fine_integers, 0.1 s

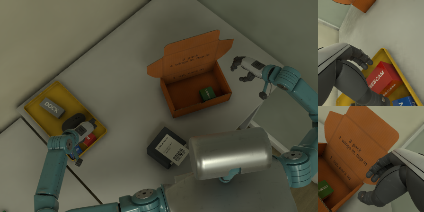R 539 -220 954, 25 24 -94, 87 38 32, 34, tips 16 23 124, 21 71 126, 4 72 125. L 494 419 813, 20 15 -97, -60 80 0, 78, tips 15 0 124, 21 -93 126, 4 -93 125. Base. Camera -43 236 2180, 39 -9 -92, -25 -97 -1
53882,-22030,95396,16289,25429,5247,3355,1552,2283,12417,2060,7122,12570,411,7154,12514,49441,41944,81347,-9208,27449,1186,7774,1482,-16,12433,2132,-9300,12565,370,-9280,12496,0,0,0

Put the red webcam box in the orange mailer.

53899,-22021,95388,16289,25428,5245,3363,1572,2271,12416,2062,7115,12573,414,7117,12513,49442,41943,80147,-9156,27461,1181,7768,1490,-87,12434,2127,-9295,12561,373,-9298,12497,2,-24,-4
